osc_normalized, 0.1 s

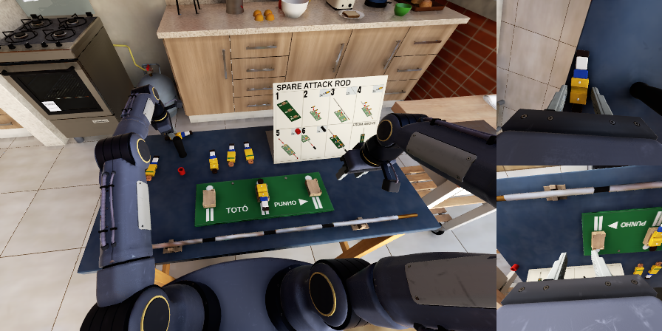R 343 -351 141, 20 0 -98, 0 100 0, 46. L 723 230 5, 13 -15 -98, -97 -23 -9, 46. Base. Camera 46 -10 637, 59 -8 -80, -13 -99 0

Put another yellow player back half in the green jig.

[0.000, 0.000, 0.000, 0.000, 0.000, 0.000, 0.16, 0.001, -0.002, 0.000, -0.001, -0.006, 0.000, 0.88, 0.000, 0.000, 0.000]
